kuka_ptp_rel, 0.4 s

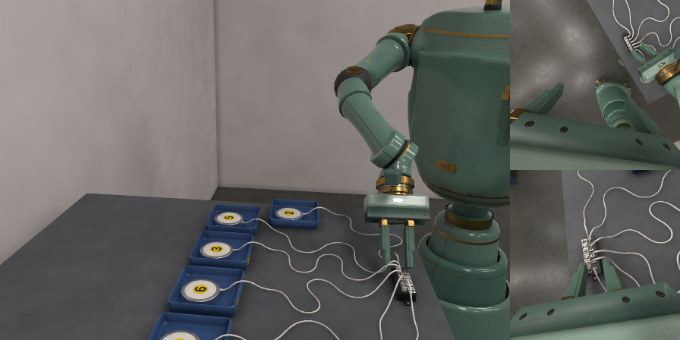R joints 83 -11 -103 56 -126 43 -160, 565 197 34, 40 50 -77, 76 -65 -2, 28. L joints 106 62 -79 103 150 -136 93, 456 343 268, 0 0 -100, 0 -100 0, 110. Torso joints 329. Camera 1167 640 465, -52 -78 -35, -84 55 1

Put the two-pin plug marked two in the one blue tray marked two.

R: PTP_REL {A1 -0.18, A2 -0.69, A3 0.15, A4 -1.33, A5 0.91, A6 -0.13, A7 -1.15}
R: GRIP(0.0)
